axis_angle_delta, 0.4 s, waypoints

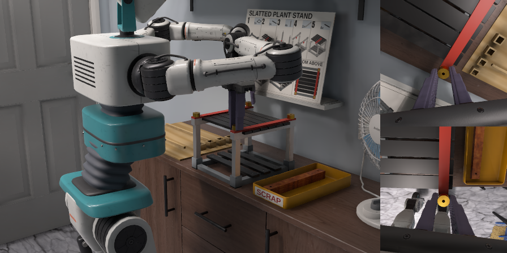R 377 -118 210, 0 0 -100, -6 -100 0, 25. L 601 116 215, 16 1 -99, -64 76 -10, 25. Base. Camera -528 -1361 642, 49 83 -27, 86 -51 -2

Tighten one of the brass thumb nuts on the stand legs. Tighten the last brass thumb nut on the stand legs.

right position: 0.0 0.0 0.0; rotation: 0.00 0.00 -1.00 38.9; gripper: 2.3
left position: 0.0 0.0 -0.1; rotation: 0.17 0.01 -0.99 45.1; gripper: 2.3
base: 0.0 0.0 0.0
